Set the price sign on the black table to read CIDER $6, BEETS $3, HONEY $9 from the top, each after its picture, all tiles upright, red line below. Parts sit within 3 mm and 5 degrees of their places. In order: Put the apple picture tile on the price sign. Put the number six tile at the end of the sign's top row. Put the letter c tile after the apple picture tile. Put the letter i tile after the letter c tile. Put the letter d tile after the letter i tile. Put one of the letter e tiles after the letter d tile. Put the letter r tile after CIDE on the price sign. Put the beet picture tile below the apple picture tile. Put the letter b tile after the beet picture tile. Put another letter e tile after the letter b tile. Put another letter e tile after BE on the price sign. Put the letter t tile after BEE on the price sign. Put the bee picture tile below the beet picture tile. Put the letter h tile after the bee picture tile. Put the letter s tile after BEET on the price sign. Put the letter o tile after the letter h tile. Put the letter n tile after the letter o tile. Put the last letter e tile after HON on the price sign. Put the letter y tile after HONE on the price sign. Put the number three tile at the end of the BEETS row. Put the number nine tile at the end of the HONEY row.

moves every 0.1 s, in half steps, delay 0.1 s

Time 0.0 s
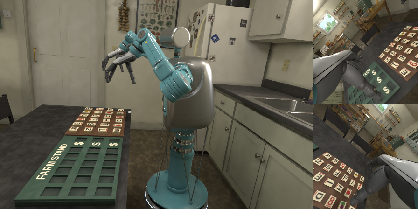C515 R435537559500600500400500501096t515488623i521606624m504606625e467502631 L462540477500600500600500499096t515512623i521394624m504394625e520533427

hold
R500494500 L500494500e500496500
R502482501e495508495 L502482501e500488500
R504466499e494508490 L504466501e499474502
R504454499499500502500e501496490 L504454501499500502500e496464505
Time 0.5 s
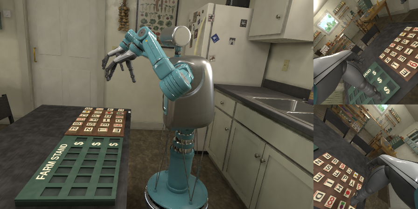C515 R435533559500600500400500501096t515488623i521606624m504606625e466503630 L462536478500600500600500499096t515512623i521394624m504394625e520530428

R502444501e506484487 L502444501e490462507
R500442500e506480487 L500442500e485462508
R498448499e508478488 L498448499e492460506
R498456499e507476490 L498456499e501458504
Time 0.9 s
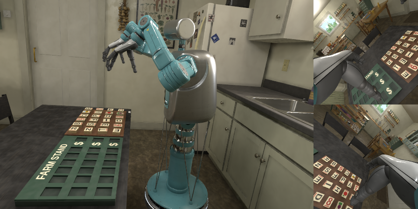C515 R436521559499600500400499501096t515488623i521606624m504606625e468498627 L462524477499600500600501499096t515512623i521394624m504394625e518521429

R500458500e507478490 L500458500e498460506
R500460500e507482490 L498460499e499462504
R498468499e505488489 L498466499e501468504
R498476499501500498500e505492489 L498472501501500498500e508466502
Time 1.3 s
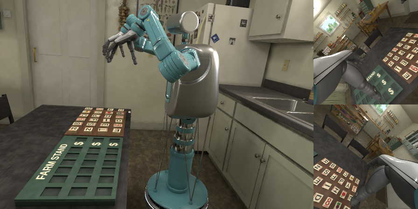C515 R435513559499600500400499501096t515488623i521606624m504606625e469495625 L462516477499600500600501499096t515512623i521394624m504394625e518514430

R498484499e503502488 L498484501e510472501
R498496501e499512487
hold
hold
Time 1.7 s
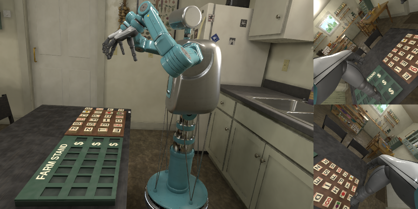C515 R435511559500600500400500501096t515488623i521606624m504606625e469496623 L462514478500600500600500499096t515512623i521394624m504394625e519510430

hold
hold
B501501502
B504507508
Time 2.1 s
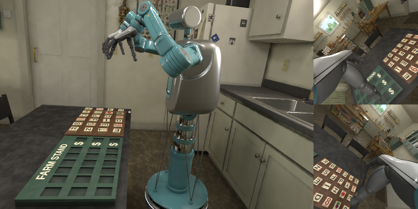C515 R435511559500600500400500501096t515488623i521606624m504606625e469496623 L462514477500600500600500499096t515512623i521394624m504394625e519510430

B508515517
B513523527
B517531536
B521538544
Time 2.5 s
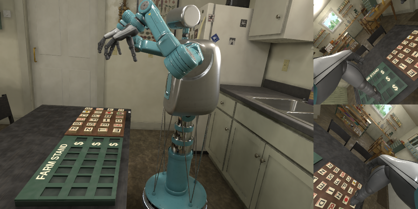C515 R430511540500600500400500493096t515488623i521606624m504606625e459496606 L464513461500600500600500507096t515512623i521394624m504394625e524510418

B524544551
B526549557
B528554562
B529557566
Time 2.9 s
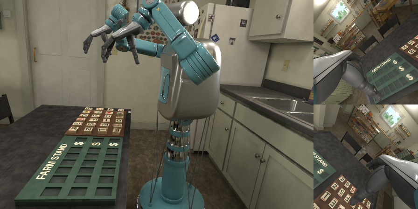C515 R425511495500600500403500476096t515488623i521606624m504606625e442496566 L472513424500600500597500524096t515512623i521394624m504394625e539510392

B530559568
B531560569
B530559569
B529557567
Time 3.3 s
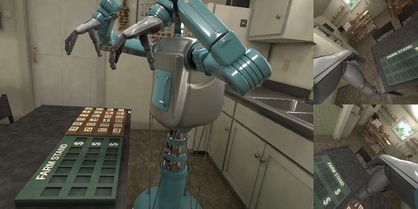C515 R429511441500600500410500456096t515488623i521606624m504606625e431496514 L490514381500600500590500545096t515512623i521394624m504394625e563510364

B528555563
B527551559
B525546554
B522540547
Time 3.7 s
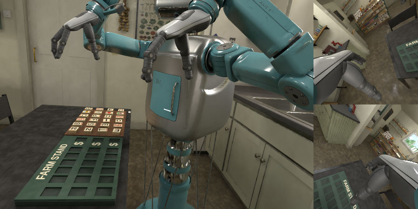C515 R443511395500600500420500440096t515488623i521606624m504606625e431496467 L514514347500600500580500560096t515512623i521394624m504394625e588510345

B518533539
B514526531
B510518522
B506510512
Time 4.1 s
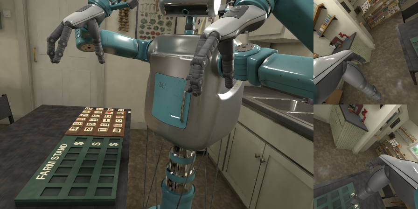C515 R454511372500600500427500432096t515488623i521606624m504606625e434496443 L529514332500600500573500568096t515512623i521394624m504394625e603510337

hold
hold
hold
hold
